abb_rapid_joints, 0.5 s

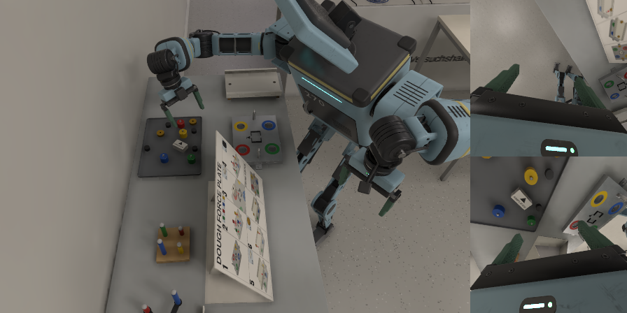R joints 108 53 -59 90 -75 103 -47, 523 -289 160, -10 37 -92, -99 1 11, 110. L joints 11 131 33 104 130 -89 32, 435 348 288, 0 0 -100, 0 -100 0, 110. Torso joints 387. Base. Camera 974 493 1006, -41 -48 -77, -75 66 -1
T_ROB_R: MoveAbsJ [107.7,52.7,-59.5,89.7,-75.2,103.3,-47.4], vmax, fine, tool0;
T_ROB_R: g_MoveTo 110.0;
T_ROB_L: MoveAbsJ [10.6,131.2,33.4,103.7,129.9,-89.3,32.0], vmax, fine, tool0;
T_ROB_L: g_MoveTo 110.0;
Set_torso [386.9];
Set_base [0.0,0.0,0.0];

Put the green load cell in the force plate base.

T_ROB_R: MoveAbsJ [121.7,41.7,-76.8,84.0,-79.5,101.8,-29.2], vmax, fine, tool0;
T_ROB_L: MoveAbsJ [10.7,131.2,33.4,103.6,130.0,-89.3,32.0], vmax, fine, tool0;
Set_base [0.0,0.2,0.0];
